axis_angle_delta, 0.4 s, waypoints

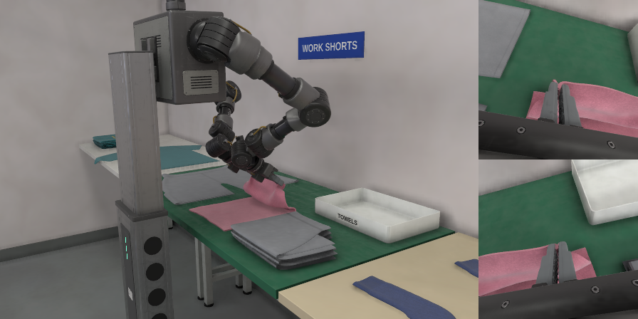R 398 -76 121, 78 1 -63, 0 -100 0, 4. L 393 100 120, 77 0 -64, 0 -100 0, 5. Base. Camera -533 -1414 566, 48 85 -21, 87 -50 -3

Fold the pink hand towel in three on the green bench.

right position: -3.0 0.0 -3.0; rotation: -0.06 -1.00 -0.03 3.9; gripper: 0.0
left position: -3.0 0.0 -2.9; rotation: 0.07 -1.00 0.07 4.5; gripper: 0.0
base: 0.0 0.0 0.0
